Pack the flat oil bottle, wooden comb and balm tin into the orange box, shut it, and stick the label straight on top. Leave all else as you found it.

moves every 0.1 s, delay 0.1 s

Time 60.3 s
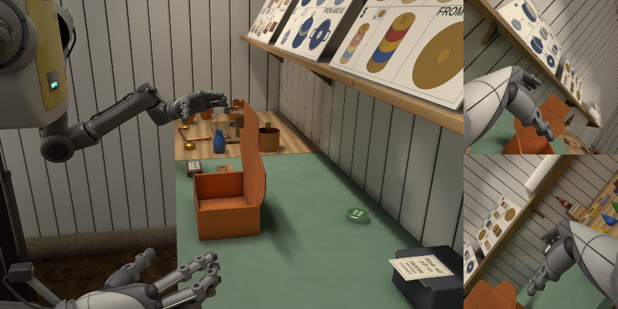C521 R479588373552492585584485448104t509490633i525612635m507613635r489613631e352570350 L480567529531500405412537471104t509510633i525388635m507387635r489387631e359601553

hold
hold
hold
Li498500500m499513501r500507501
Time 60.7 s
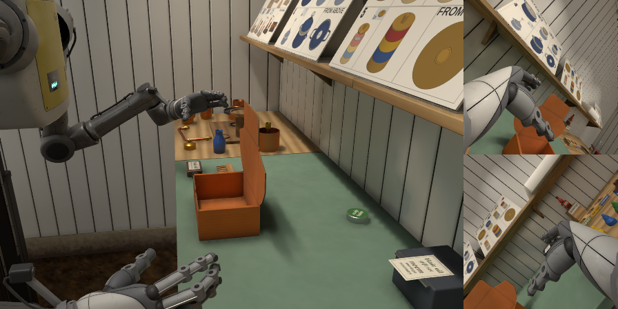C521 R479588373552492585584485448104t509490633i525612635m507613635r489613631e352570350 L480567529531500405412537471104t509510633i525388635m507387635r489387631e359601553

Li495500500m498546486r499535497
Li493500500m499557464r499564471
Li494500500m501544452r500557450
Lm501519465r500528448
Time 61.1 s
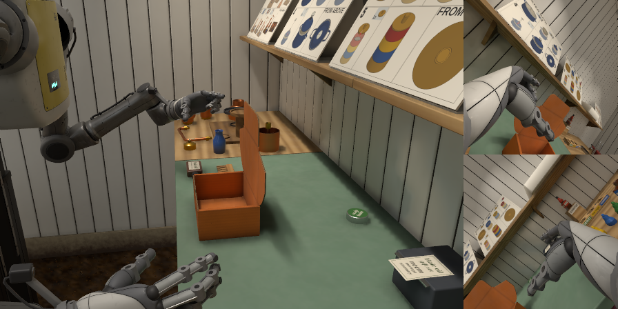C521 R479588373552492585584485448104t509490633i525612635m507613635r489613631e352570350 L480567529531500405412537471076t509510633i518388635m505448600r488452602e359601553

Lm501505485r501506474
Lm501502493r502502491
Lm501500495r501499496
Lm500500496r500499496
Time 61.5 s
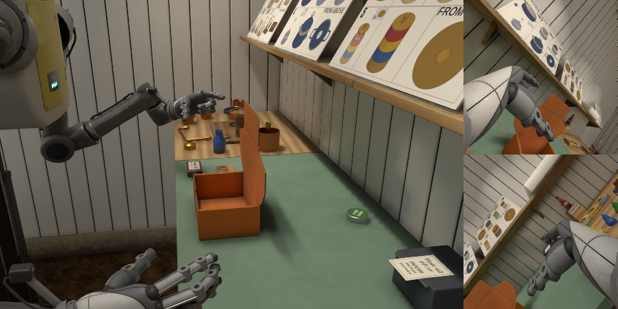C521 R479588373552492585584485448104t509490633i525612635m507613635r489613631e352570350 L480567529531500405412537471073t509510633i517388634m507453582r490458574e359601553

Ri498500500m499486499r500495501
Ri495500500m498458489r499471498
Ri493500500m500441463r499437474
Ri494500499m501455449r500440447
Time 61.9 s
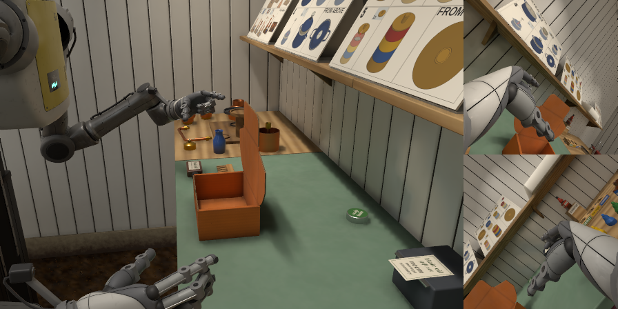C521 R479588373552492585584485448084t509490633i520612635m504567620r484575626e352570350 L480567529531500405412537471074t509510633i517388634m506453580r489457571e359601553

Rm502480461r506468450
Rr502493472
Rm500499495r500498491
Rr500500494
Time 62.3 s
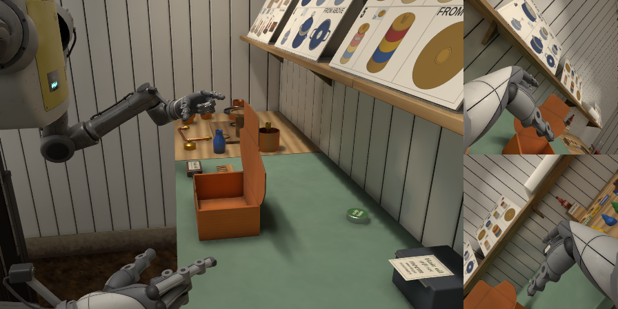C521 R479588373552492585584485448071t509490633i517608636m506547581r490542576e352570350 L480567529531500405412537471074t509510633i517388634m506453580r489457571e359601553

R500499501t501503501i500502500r499501496 L499500501t501497500i500506501
R505501507t501507501i500498500 L498505505504501503500t501493501i500509501
R512502514t502510501i500494500 L496512510509501507500t501491501i499511501
R520503522498499500500t502510500i500491500 L493518515513501510500t502490500i500510500
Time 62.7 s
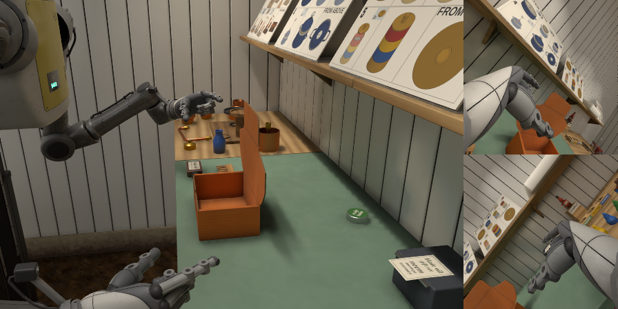C521 R482588376552492585584485448062t510497634i517605636m506547580r489543572e354572352 L479570531530508405410535474062t510503634i516397635m506453580r489457571e358600558

R526504528497498501500t502509500i500491500 L491523519516501512500t502490500i500510498
R532505533495497502500 L490529524520501514500t502490497i500505500
R537506539492497502500t500507500i500492500m500500499r500501499 L489534528524500515500t501495499i500504497
R542506543490496503500t500499500i500501500m501500500r501500500 L487538530527499515500t501496497i500503497e491483528
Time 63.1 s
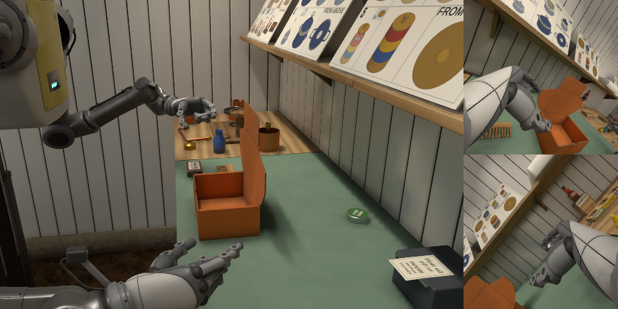C521 R496591390548499588586483452048t511507634i517594636m506547580r489543571e366580353 L475584541524541412404522484045t512491632i516407634m506453580r489457571e354592572

R544505544489494503500t500501500i499499500 L487539529528498515500t500493500i500507499m500500499r500500499e492486520
R544505544487493504500t500505500i500494500 L488538526528497513500t500499499i500500499m501500500r500499500e494491512
R544504545485493504500t501521498i501478498m500500497r500500497 L489535521528497510500t500501498m500500501
R545504545484493504500t500499500i500502500m499500500r499500500 L491530515526497507500t500502498m500500501
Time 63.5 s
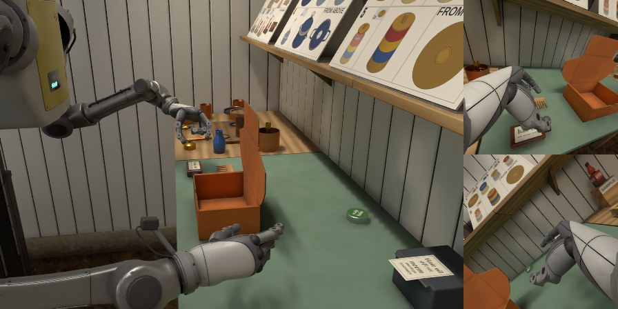C521 R515595409539516591591480464035t513515634i517585636m507547579r490543571e389585351 L470602554517576437401510487040t513488631i516410632m507453580r489456571e351588578

R545504545483492504500t500497500i500506500 L494525509523498506500
R544503546482491505500t498491500i499511500 L497519504519498504500r500501500
R545503546482491505500 L498513500514499502500
R545504546481491505500 L498507499508500501500
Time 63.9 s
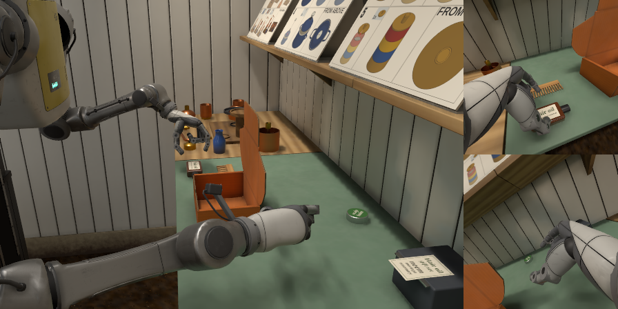C521 R535598429525540588596479482043t512510634i516592635m506547580r489543571e421579349 L468612558513591461401508486042t513489630i516409631m507453581r489457571e351590575

R545504547480490505500 L499502499503500500500
R545504547479490506500
R545504546479490506500e593436523
R545505545478489506500e590429536
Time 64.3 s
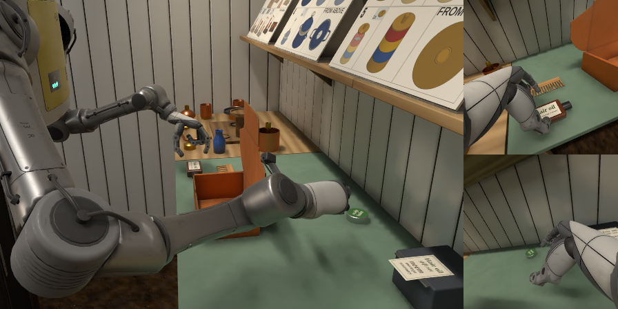C521 R554602450508565576599485502044t512509634i516593635m506547580r489543571e459560354 L468612558513592464401509487042t513489630i516409631m507453581r489457571e351591574

R545506545478489505500e584426553
R541507543478490505500e573426567
R537506537480491504500e559429578
R526503525485494503500e539446568
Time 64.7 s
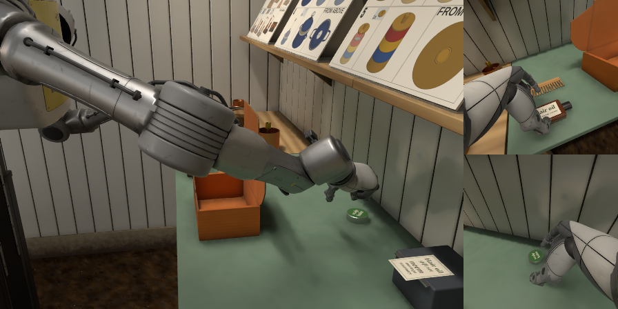C521 R572607467491583554598497521044t512509634i516593635m506547580r489543571e490530381 L468613558513592464401509487042t513489630i516409631m507453581r489457571e351591574

R516501515490497501500e523462554
R508505511493497501500e515470551
R507506510494497502500e511467563
R509505508494498501500e507474567
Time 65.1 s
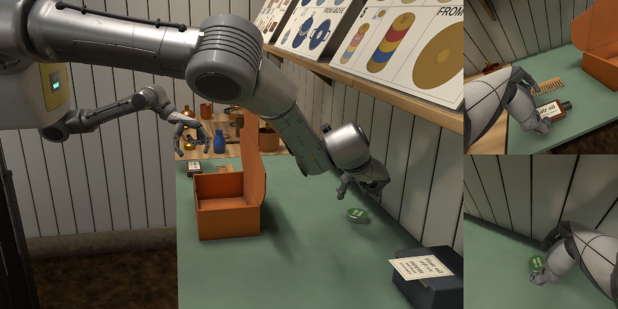C521 R577610472486588545596502526044t512509634i516593635m506547580r489543571e499515404 L468612558513592464401509487042t513489630i516409631m507453581r489457571e351591574

R510504507494499499500
R504505505
R499503500498500500500 L499499499
hold
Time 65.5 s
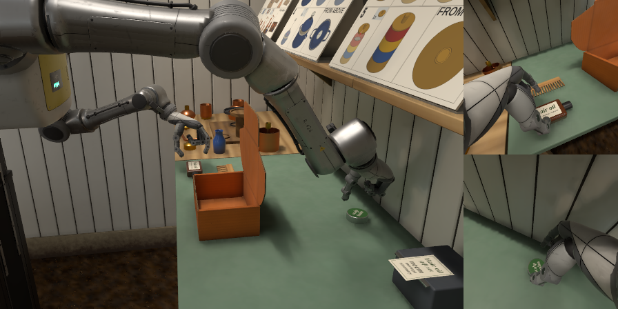C521 R581611474486591540596503527044t512509634i516593635m506547580r489543571e499513418 L468613558513592463401509487042t513489630i516409631m507453581r489457571e351591574

hold
hold
R498500500
L499501499
